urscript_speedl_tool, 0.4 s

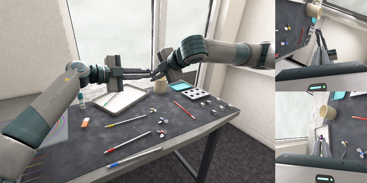R 64 243 611, -40 61 68, 32 79 -52, 11. L 34 194 528, 88 17 43, -8 -86 51, 7. Camera 409, -1 46 89, 100 3 0

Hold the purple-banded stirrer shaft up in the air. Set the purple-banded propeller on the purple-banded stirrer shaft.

speedl(in_tool([-0.014, 0.000, -0.018, 0.00, 0.00, 0.00]), a=5) # right
rq_move(255) # right
speedl(in_tool([0.000, 0.000, 0.000, 0.00, 0.00, 0.00]), a=5) # left
rq_move(255) # left
